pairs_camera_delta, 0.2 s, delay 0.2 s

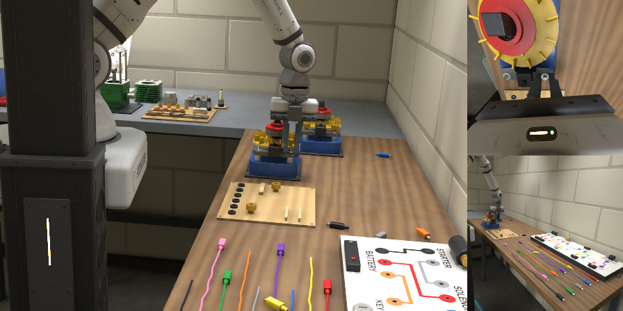R 141 -19 1501, -4 96 28, 100 5 -3, 16. Base. Camera 473, 4 -96 -28

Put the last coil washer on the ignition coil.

position x=+0 y=+0 z=+0 rotation rx=+0.0 ry=+0.1 rz=-0.1 grip=+15 | base forward=+0 left=+0 turn_left=+0.0
